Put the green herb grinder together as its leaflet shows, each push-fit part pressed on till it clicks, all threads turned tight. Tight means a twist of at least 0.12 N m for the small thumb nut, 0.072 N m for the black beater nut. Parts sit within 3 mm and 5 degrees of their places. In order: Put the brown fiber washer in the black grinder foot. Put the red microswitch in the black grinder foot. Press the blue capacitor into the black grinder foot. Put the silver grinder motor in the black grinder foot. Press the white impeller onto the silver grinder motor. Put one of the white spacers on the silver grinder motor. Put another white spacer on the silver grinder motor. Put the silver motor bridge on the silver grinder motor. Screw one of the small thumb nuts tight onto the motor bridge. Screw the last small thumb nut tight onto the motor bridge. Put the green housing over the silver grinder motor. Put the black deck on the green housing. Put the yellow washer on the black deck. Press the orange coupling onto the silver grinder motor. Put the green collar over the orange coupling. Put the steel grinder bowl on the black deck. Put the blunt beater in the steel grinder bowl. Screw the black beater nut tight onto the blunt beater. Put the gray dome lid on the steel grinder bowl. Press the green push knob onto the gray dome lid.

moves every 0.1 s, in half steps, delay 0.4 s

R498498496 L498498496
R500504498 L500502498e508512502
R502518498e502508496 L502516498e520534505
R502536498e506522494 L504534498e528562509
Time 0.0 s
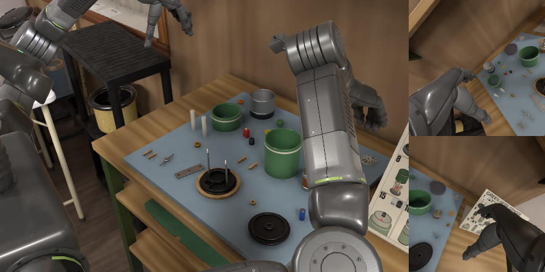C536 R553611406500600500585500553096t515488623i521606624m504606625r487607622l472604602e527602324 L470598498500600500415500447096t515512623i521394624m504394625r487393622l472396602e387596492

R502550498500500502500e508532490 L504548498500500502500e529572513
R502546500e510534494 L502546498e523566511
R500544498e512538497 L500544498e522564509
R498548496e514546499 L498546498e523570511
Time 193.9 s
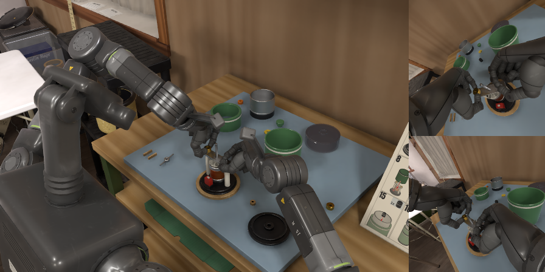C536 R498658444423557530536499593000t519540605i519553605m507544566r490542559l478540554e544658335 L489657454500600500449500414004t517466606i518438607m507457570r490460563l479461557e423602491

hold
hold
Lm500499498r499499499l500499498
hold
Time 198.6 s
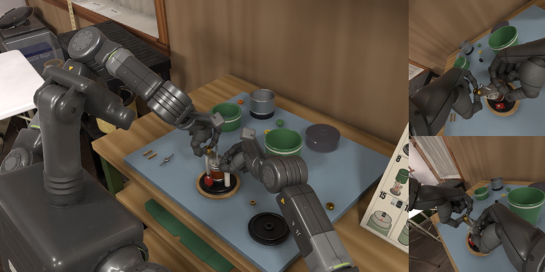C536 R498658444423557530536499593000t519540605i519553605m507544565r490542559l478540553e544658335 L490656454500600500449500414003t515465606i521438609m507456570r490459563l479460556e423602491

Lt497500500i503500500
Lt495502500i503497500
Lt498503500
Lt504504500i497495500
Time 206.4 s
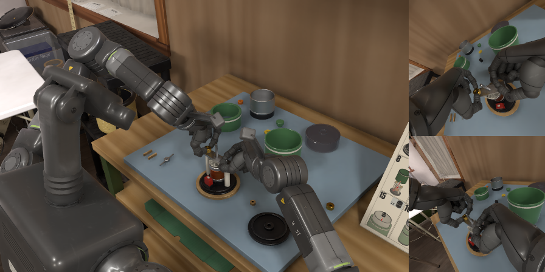C536 R498658444423557530536499593000t519540605i519553605m507544565r490542559l478540553e544658335 L490656454500600500449500414003t514465606i522438609m507456570r490459563l479460556e423602491

Lt496501499i503499499
Lt496503500i503497500
Lt500504500i500495500
Lt506504500i495494500
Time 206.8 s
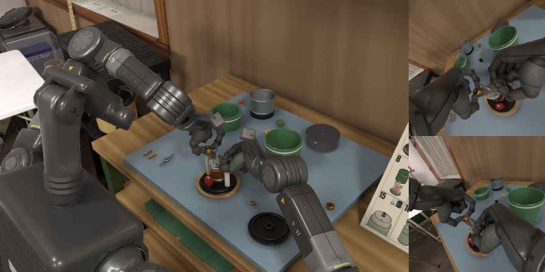C536 R498658444423557530536499593000t519540605i519553605m507544565r490542559l478540553e544658335 L490656454500600500449500414000t508463606i527442608m507456570r490459563l479460556e423602491

Lt511504500i489495500
Lt512503500i490497500
Lt508500500i494501500
Lt503496499i498506499
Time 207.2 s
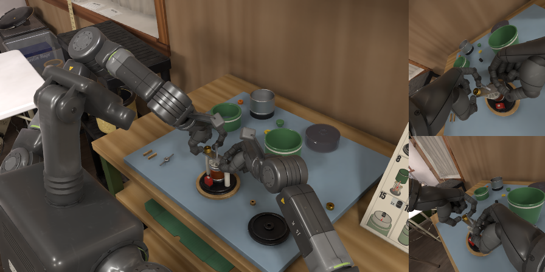C536 R498658444423557530536499593000t519540605i519553605m507544565r490542559l478540553e544658335 L489657454500600500449500414004t506466606i529438608m507456570r490459563l479460556e423602491

Lt501491498i501510498
Lt498491497i501510497
hold
L498500500t498492497i502508496
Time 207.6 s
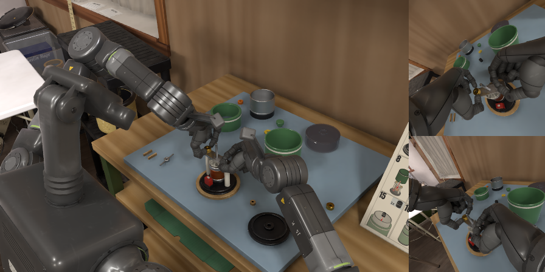C536 R498658444423557530536499593000t519540605i519553605m507544565r490542559l478540553e544658335 L489657454500600500449500414009t518469606i518434608m507456570r490459563l479460556e423602491

Lt498492497i503509496
Lt497491497
Li503509496
Lt498490496i503510496
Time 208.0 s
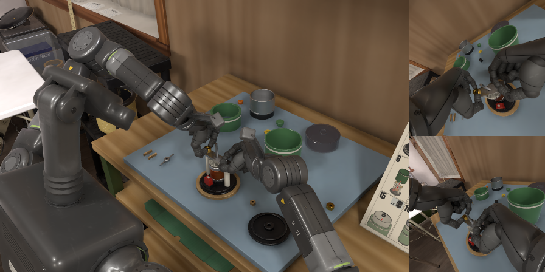C536 R498658444423557530536499593000t519540605i519553605m507544565r490542559l478540553e544658335 L490657454500600500449500414004t517466606i518438608m507456570r490459563l479460556e423602491

Lt498490496
Lt499489496i500510496
Lt497497499i502503499
Lt496500500i503500500
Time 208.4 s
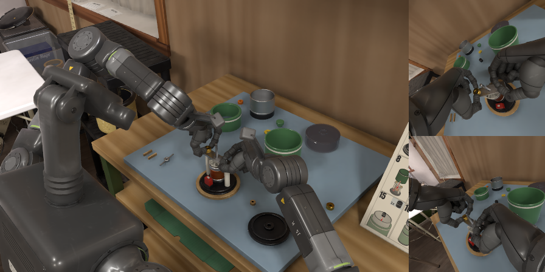C536 R498658444423557530536499593000t519540605i519553605m507544565r490542559l478540553e544658335 L490656454500600500449500414003t513465606i522439609m507456570r490459563l479460556e423602491

Lt495502500i503497500
Lt498503500
Lt504504500i497495500
Lt510504500i491495500
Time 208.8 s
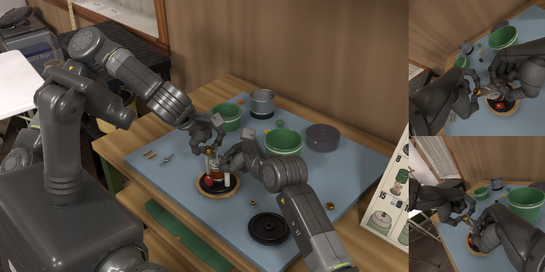C536 R498658444423557530536499593000t519540605i519553605m507544565r490542559l478540553e544658335 L490656454500600500449500414000t508463606i527442608m507456570r490459563l479460556e423602491

Lt512504500i488496500
Lt509501499i492499499
Lt505498499i497504499
Lt502493498i501508498
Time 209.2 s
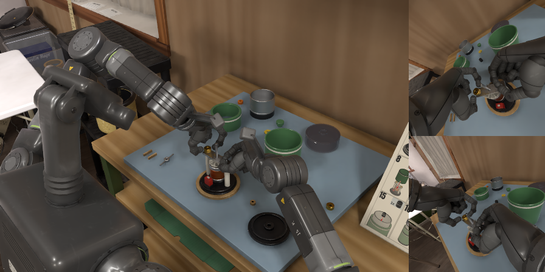C536 R498658444423557530536499593000t519540605i519553605m507544565r490542559l478540553e544658335 L489657454500600500449500414004t506466606i529438608m507456570r490459563l479460556e423602491

Lt501491497i502510497
Lt498492498
Li501508497
Lt497492497
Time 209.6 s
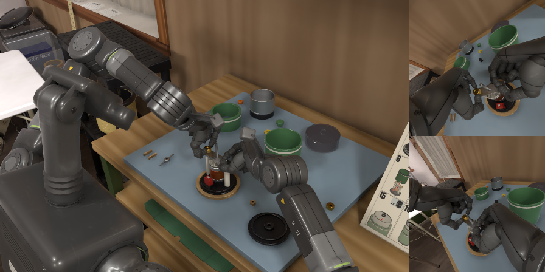C536 R498658444423557530536499593000t519540605i519553605m507544565r490542559l478540553e544658335 L489657454500600500449500414008t518468605i518436608m507456570r490459563l479460556e423602491

Lt497492497i502509496
Lt497491497i504510496
Lt497490497
Lt498490497i502510496
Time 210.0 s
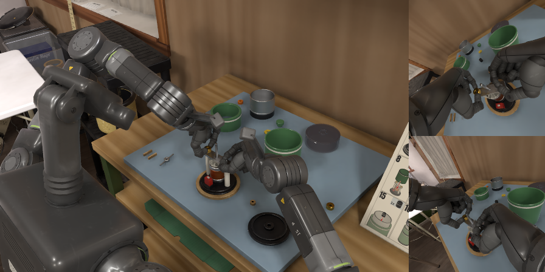C536 R498658444423557530536499593000t519540605i519553605m507544565r490542559l478540553e544658335 L490657454500600500449500414004t517466606i518438608m507456570r490459563l479460556e423602491

Lt499490497i500510496
hold
Lt497499499i503502499
Lt495501499i503499499
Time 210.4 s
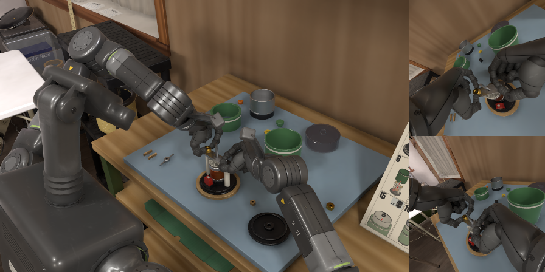C536 R498658444423557530536499593000t519540605i519553605m507544565r490542559l478540553e544658335 L490657454500600500449500414002t512465606i523439609m507456570r490459563l479460556e423602491

Lt496503499i503497499
Lt501504500i500495500
Lt508504500i494494500
Lt512504500i489495500
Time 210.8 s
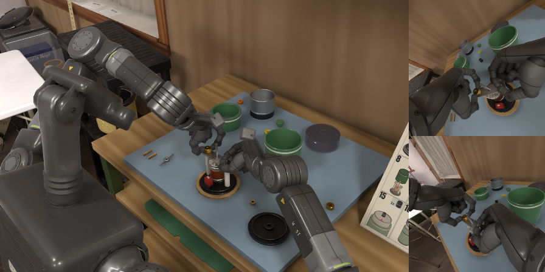C536 R498658444423557530536499593000t519540605i519553605m507544565r490542559l478540553e544658335 L490656454500600500449500414000t508463606i527441609m507456570r490459563l479460556e423602491

Lt511503500i490497500
Lt506499500i494502500
Lt502495499i499507499
Lt500491497i501511497
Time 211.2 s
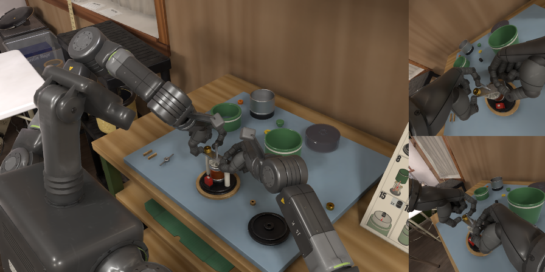C536 R498658444423557530536499593000t519540605i519553605m507544565r490542559l478540553e544658335 L489657454500600500449500414007t510467606i525435608m507456570r490459563l479460556e423602491

Lt499492498i502509497
hold
Lt498492497i502508496
Lt497492497i502509496
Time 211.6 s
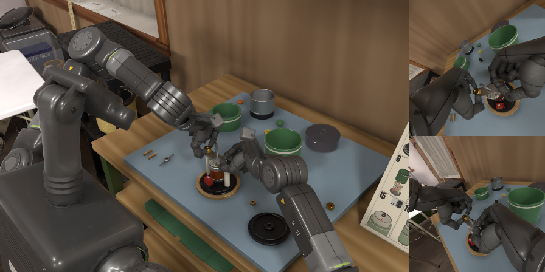C536 R498658444423557530536499593000t519540605i519553605m507544565r490542559l478540553e544658335 L489657454500600500449500414005t518466605i518438608m507456570r490459563l479460556e423602491

Lt496492497i503509496
Lt497491497i504510496
Lt497490497
Li501511496
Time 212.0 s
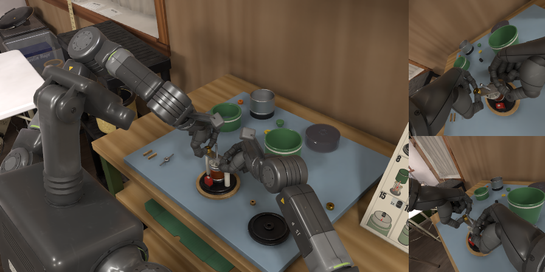C536 R498658444423557530536499593000t519540605i519553605m507544565r490542559l478540553e544658335 L489657454500600500449500414004t517465606i519438608m507456570r490459563l479460556e423602491

Lt500490497
Lt497498499i502502499
Lt497501499i503499499
Lt496503500i503497500
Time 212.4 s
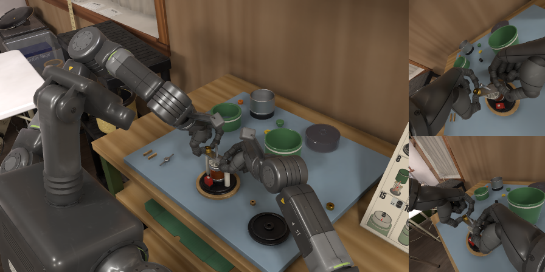C536 R498658444423557530536499593000t519540605i519553605m507544565r490542559l478540553e544658335 L490657454500600500449500414001t510464606i525440608m507456570r490459563l479460556e423602491

Lt499504500i501496500
Lt505504500i496495500
Lt511504500i491495500
Lt512503500i489496500
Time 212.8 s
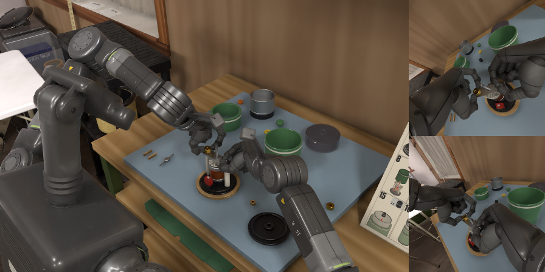C536 R498658444423557530536499593000t519540605i519553605m507544565r490542559l478540553e544658335 L490657454500600500449500414000t507463606i528441608m507456570r490459563l479460556e423602491

Lt508501500i492500500
Lt503497499i497505499
Lt501492498i501510498
Lt501490497i502510497
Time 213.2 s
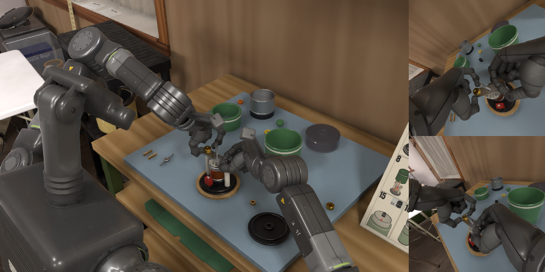C536 R498658444423557530536499593000t519540605i519553605m507544565r490542559l478540553e544658335 L489657454500600500449500414007t511468606i525435608m507456570r490459563l479460556e423602491

Lt499492498
Lt498492497
Lt497492497i502509496
Lt497492497i503509496
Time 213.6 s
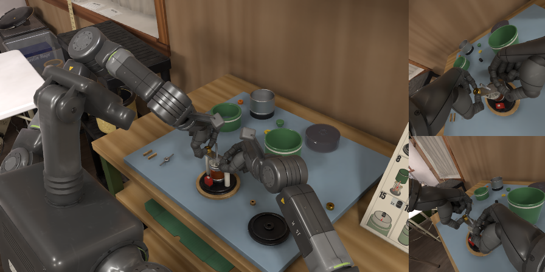C536 R498658444423557530536499593000t519540605i519553605m507544565r490542559l478540553e544658335 L489657454500600500449500414005t518466605i518438608m507456570r490459563l479460556e423602491

Lt497491497i503510496
Lt497491497i503510496
Lt498490496i502511495
Lt499490496
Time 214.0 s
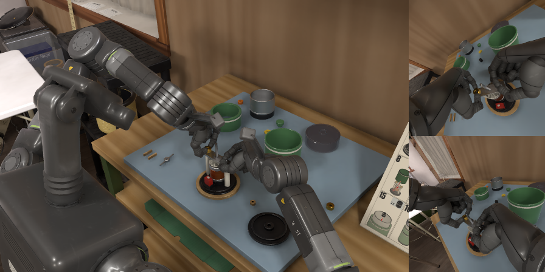C536 R498658444423557530536499593000t519540605i519553605m507544565r490542559l478540553e544658335 L490657454500600500449500414004t516465606i519438609m507456570r490459563l479460556e423602491

L498502500t501490497
Lt497500500i502500500
Lt496502500i503498500
Lt497504500i503497500
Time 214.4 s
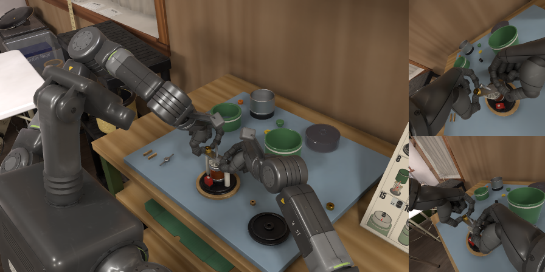C536 R498658444423557530536499593000t519540605i519553605m507544565r490542559l478540553e544658335 L490656454500600500449500414000t509464606i526441609m507456570r490459563l479460556e423602491

Lt502504500i498495500
Lt508504500i492494500
Lt512504500i488495500
Lt510502500i491498500
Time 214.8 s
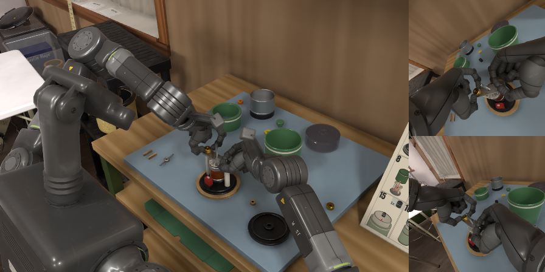C536 R498658444423557530536499593000t519540605i519553605m507544565r490542559l478540553e544658335 L489657454500600500449500414001t505464606i529440608m507456570r490459563l479460556e423602491

Lt506498499i496503499
Lt502494498i500508498
Lt501491497i502511497
Lt499492498
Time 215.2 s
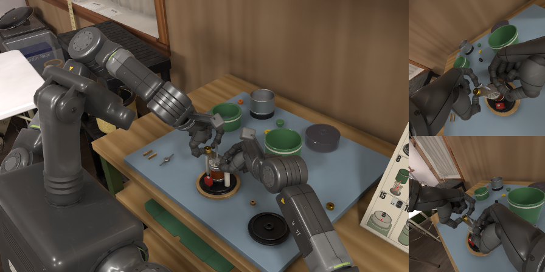C536 R498658444423557530536499593000t519540605i519553605m507544565r490542559l478540553e544658335 L489657454500600500449500414009t515469606i520434608m507456570r490459563l479460556e423602491

Lt498492498i501508497
Lt498492497i502508496
Lt497492497
Li503509496
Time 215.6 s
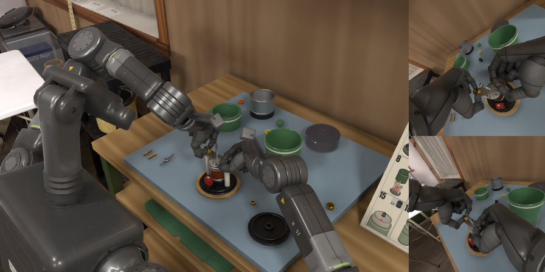C536 R498658444423557530536499593000t519540605i519553605m507544565r490542559l478540553e544658335 L489657454500600500449500414005t518466605i518438608m507456570r490459563l479460556e423602491

Lt497491497i503510496
Lt497490497
Li501511496
Lt500490497
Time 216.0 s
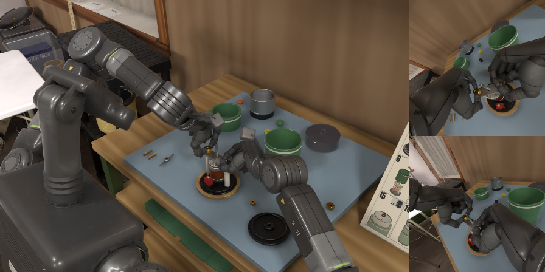C536 R498658444423557530536499593000t519540605i519553605m507544565r490542559l478540553e544658335 L490657454500600500449500414003t515465606i520438609m507456570r490459563l479460556e423602491

Lt497499499i502502499
Lt496501499i503499499
Lt496503499i503497499
Lt500504500i501496500
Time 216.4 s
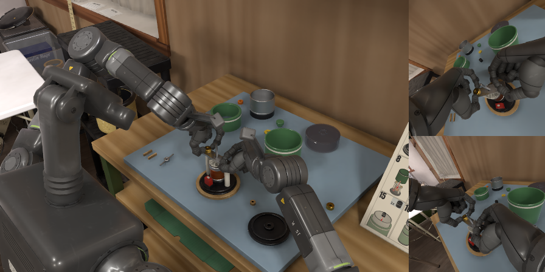C536 R498658444423557530536499593000t519540605i519553605m507544565r490542559l478540553e544658335 L490656454500600500449500414000t509463606i526441609m507456570r490459563l479460556e423602491

Lt506504500i495494500
Lt511504500i489495500
Lt512503500i489497500
Lt508500500i494501500
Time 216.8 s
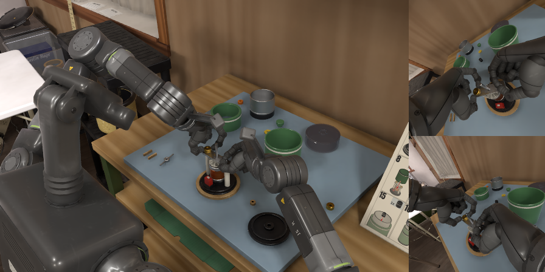C536 R498658444423557530536499593000t519540605i519553605m507544565r490542559l478540553e544658335 L489657454500600500449500414001t505464605i529440608m507456570r490459563l479460556e423602491

Lt503496499i499506499
Lt501491498i501510498
Lt498491498i501510497
hold
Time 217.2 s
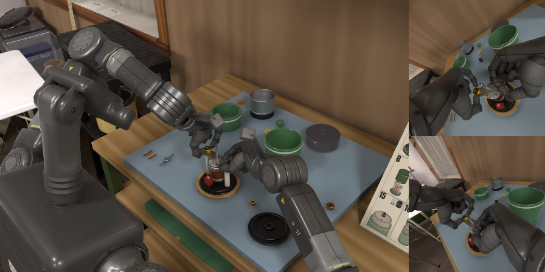C536 R498658444423557530536499593000t519540605i519553605m507544565r490542559l478540553e544658335 L489657454500600500449500414009t517469605i518434608m507456570r490459563l479460556e423602491

Lt498492497i502509496
Lt498492497i503509496
Lt497492497
Lt497491497i503510496
